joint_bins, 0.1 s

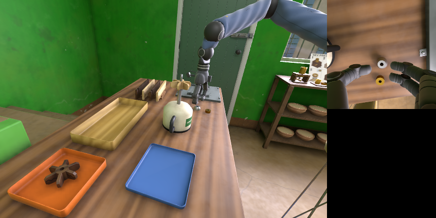R joints 125 45 -130 115 -68 17 -107, 692 -299 50, 0 1 -100, -14 -99 -1, 43, tips 0 -36 163, 15 30 160, -15 30 160. Torso joints 523. Camera 586 527 394, 32 -84 -45, -93 -38 5

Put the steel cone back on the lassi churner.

128 128 128 128 128 128 128 68 128 130 128 128 129 128 128 128 128 128
